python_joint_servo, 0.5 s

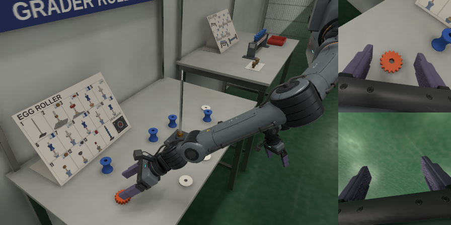R joints -15 -6 -51 76 13 -89 172, 85 62 563, -40 -8 -91, 69 -69 -24, 94. L joints 64 69 -102 65 -4 -14 -71, 608 677 811, 73 32 -61, 41 -91 0, 78. Torso joints 386. Base. Camera 273 1124 1450, 31 -78 -55, -93 -37 0
right.servo_j([-0.265, -0.105, -0.893, 1.325, 0.230, -1.558, 2.997])
right.gripper.move(0.094)
left.servo_j([1.110, 1.199, -1.775, 1.131, -0.068, -0.250, -1.231])
left.gripper.move(0.078)
torso.move(0.386)
base.move(0.000, 0.000, 0.000)

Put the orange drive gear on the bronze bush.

left.servo_j([1.065, 1.123, -1.776, 1.012, -0.034, -0.209, -1.215])
